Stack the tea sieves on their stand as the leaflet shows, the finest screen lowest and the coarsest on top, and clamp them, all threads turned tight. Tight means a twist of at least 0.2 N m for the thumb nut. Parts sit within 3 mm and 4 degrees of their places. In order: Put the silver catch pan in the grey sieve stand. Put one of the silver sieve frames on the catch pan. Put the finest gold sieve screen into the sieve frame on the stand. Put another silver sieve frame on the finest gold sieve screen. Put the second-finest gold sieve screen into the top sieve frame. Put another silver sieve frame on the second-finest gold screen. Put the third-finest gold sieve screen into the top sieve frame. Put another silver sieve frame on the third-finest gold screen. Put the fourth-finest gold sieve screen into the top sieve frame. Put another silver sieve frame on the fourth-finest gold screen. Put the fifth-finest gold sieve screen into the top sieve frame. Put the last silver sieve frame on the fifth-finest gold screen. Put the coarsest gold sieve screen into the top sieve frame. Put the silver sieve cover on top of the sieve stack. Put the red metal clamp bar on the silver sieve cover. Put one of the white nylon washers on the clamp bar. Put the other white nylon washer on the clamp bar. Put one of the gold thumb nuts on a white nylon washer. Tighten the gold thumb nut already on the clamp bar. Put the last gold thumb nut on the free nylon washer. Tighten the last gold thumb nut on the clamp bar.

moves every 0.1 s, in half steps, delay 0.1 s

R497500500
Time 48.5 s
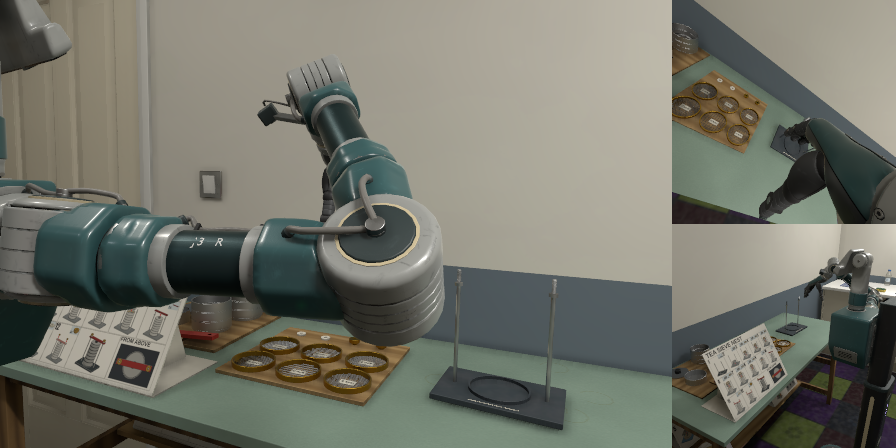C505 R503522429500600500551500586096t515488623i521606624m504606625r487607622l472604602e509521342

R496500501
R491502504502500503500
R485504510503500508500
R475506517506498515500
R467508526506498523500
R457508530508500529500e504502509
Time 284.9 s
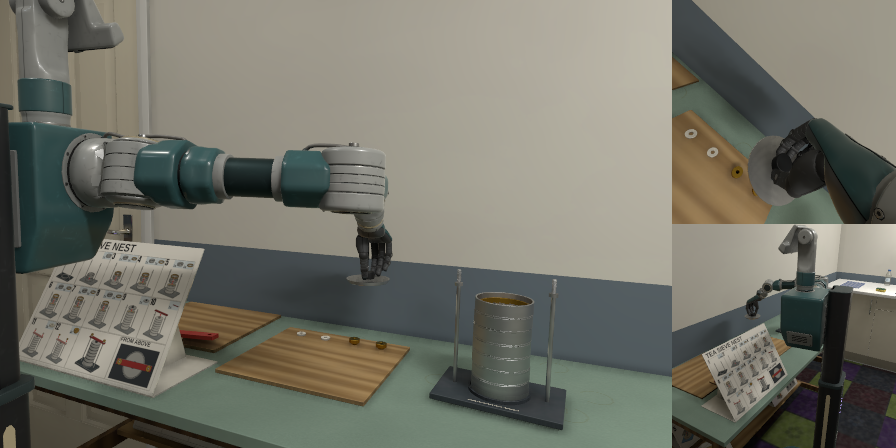C505 R524558523500600500528500596021t516529624i522564626m503566626r488558621l472560609e504502417

R596476442500510500500
R594476442499510498500
R595474444499510498500
R595474444500510500500
R596476442500510500500
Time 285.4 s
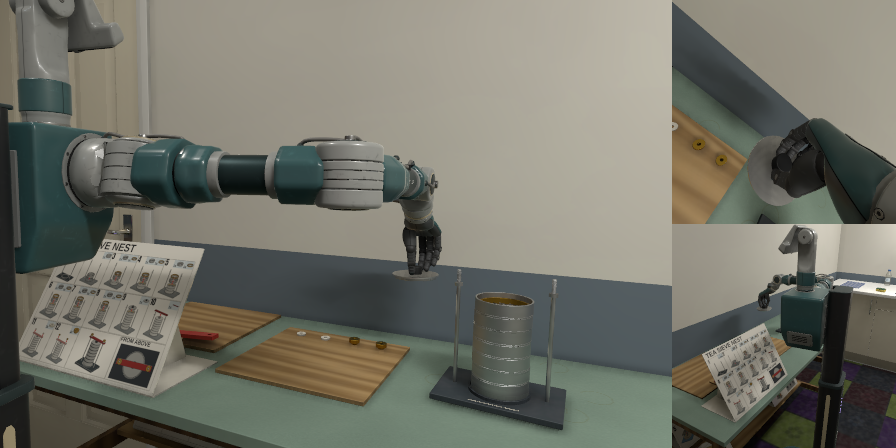C505 R547553509500600500535500594021t516529624i522564626m503566626r488558621l472560609e503501413

R593476438499510498500
R589478431499508498500
R581482423501508497500t502526490i498483494m502488495
R567488411499508498500
R553492401499508498500
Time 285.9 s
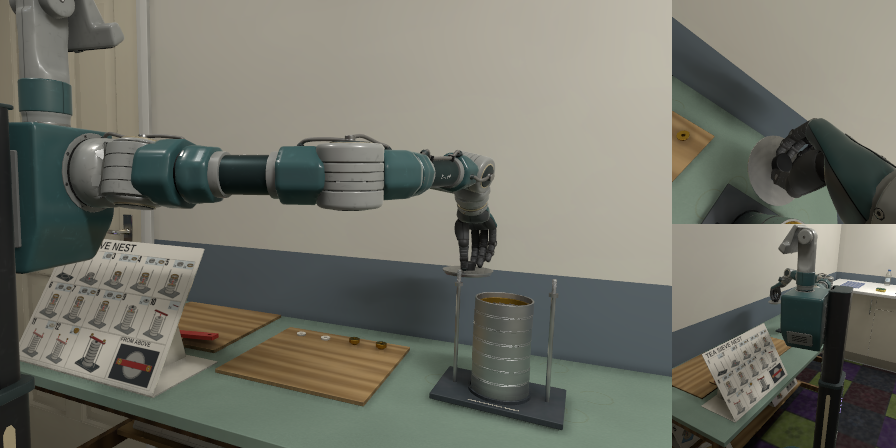C505 R574546490500600501543500590021t516529624i521564626m504566626r488558621l472560609e503501413

R530498397499506498500
R508506400500506500500
R494508426
R489506457
R490504478
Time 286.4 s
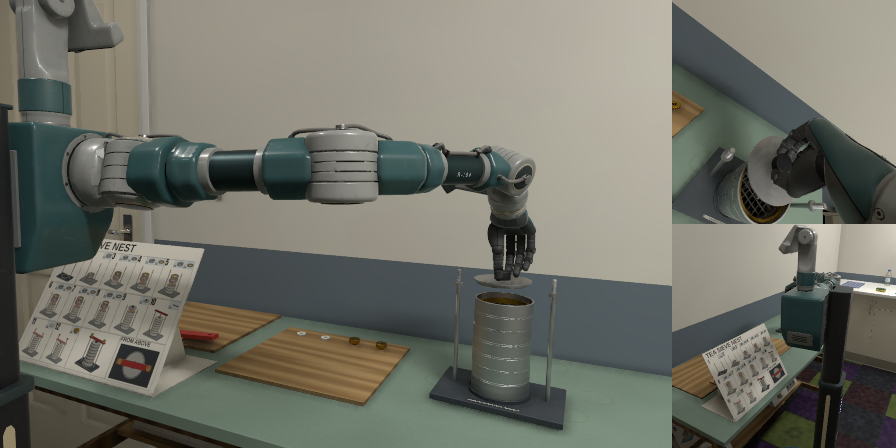C505 R579547467500600501548500588021t516529624i521564626m504566626r488558621l472560609e499498401

R493502486
R495502491e500522494
R496502495
hold
hold
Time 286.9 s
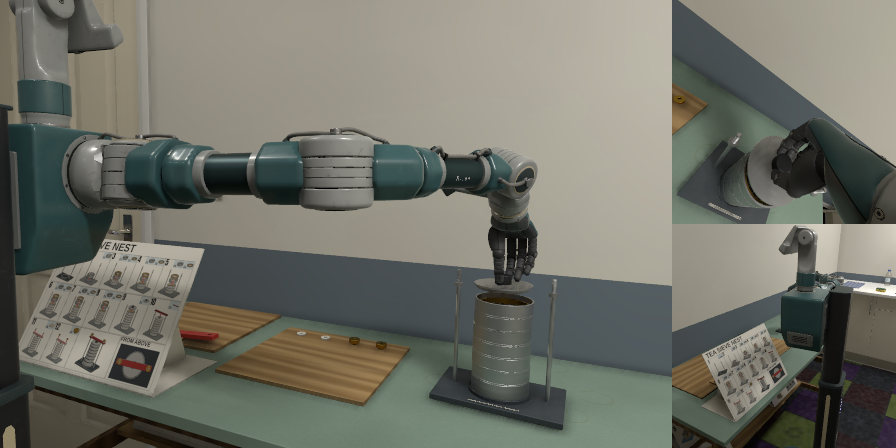C505 R578548464500600501548499588021t516529624i521564626m504566626r488558621l472560609e498501399

hold
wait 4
R494498500
hold
hold
R498500501
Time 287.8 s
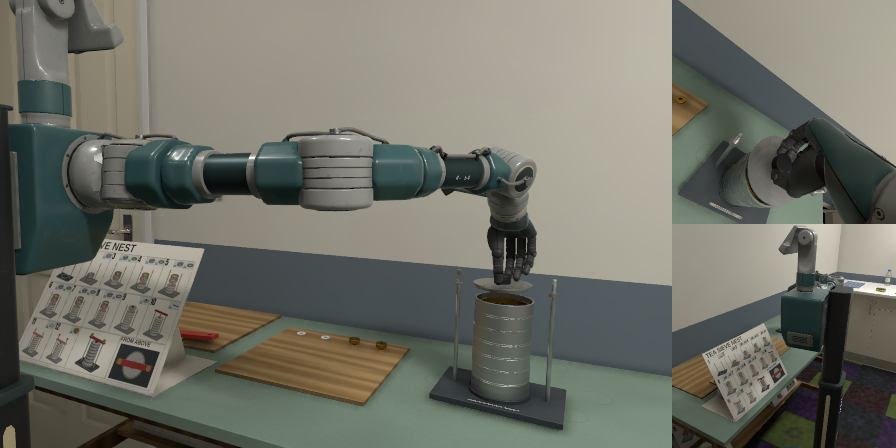C505 R577547464500600500547500588021t516529624i521564626m504566626r488558621l472560609e498500399

hold
R498502501
R499510498
R502518495
R502520495503500501500
R501516496
R499514498
